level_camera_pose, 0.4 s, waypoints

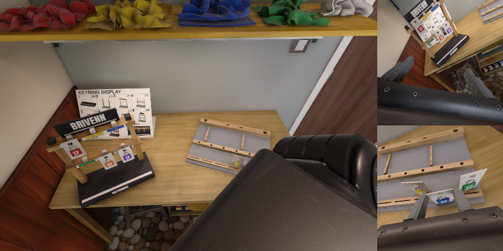R 283 735 452, 16 64 75, 98 0 -21, 51. L -304 557 27, -12 30 95, 71 70 -13, 110. Base. Head -45 46. Camera 825, 0 72 70, 100 0 0
R571684363516564575598500479051 L424639257488530595571570487110 B500500500 E500500

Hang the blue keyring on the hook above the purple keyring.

R570676363515564575598500480049
